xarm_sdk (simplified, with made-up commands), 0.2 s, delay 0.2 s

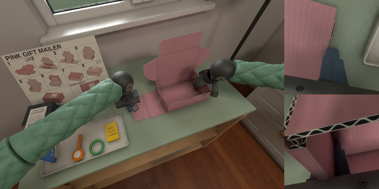R 873 -216 23, 43 3 -90, -7 100 0, 9. L 823 179 14, 0 0 -100, -7 100 0, 0. Base. Camera 482 160 579, 59 -9 -80, -23 -97 -6
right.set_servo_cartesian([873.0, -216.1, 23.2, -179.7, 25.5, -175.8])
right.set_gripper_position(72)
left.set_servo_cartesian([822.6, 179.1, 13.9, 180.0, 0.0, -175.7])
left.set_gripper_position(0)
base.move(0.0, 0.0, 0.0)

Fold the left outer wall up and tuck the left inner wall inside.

right.set_servo_cartesian([875.3, -215.0, 9.4, -179.9, 27.1, -175.9])
right.set_gripper_position(51)
left.set_servo_cartesian([823.4, 173.6, 29.8, 180.3, 0.0, -175.8])
left.set_gripper_position(2)
